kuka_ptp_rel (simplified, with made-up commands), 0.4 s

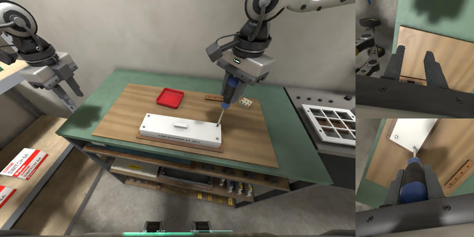R joints 130 35 -124 109 -62 73 117, 407 -150 206, 0 0 -100, 84 54 0, 29. L joints 124 61 -127 99 -75 82 111, 440 339 169, 0 0 -100, 98 -19 0, 33. Torso joints 462. Base. Head 0 50. Camera 116 0 450, 64 0 -77, 0 -100 0

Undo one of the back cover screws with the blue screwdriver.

R: PTP_REL {A1 -4.51, A2 1.98, A3 6.07, A4 0.12, A5 -3.58, A6 4.01, A7 -45.38}
R: GRIP(0.0)
L: PTP_REL {A1 0.10, A2 0.05, A3 0.03, A4 0.01, A5 0.04, A6 0.12, A7 -0.03}
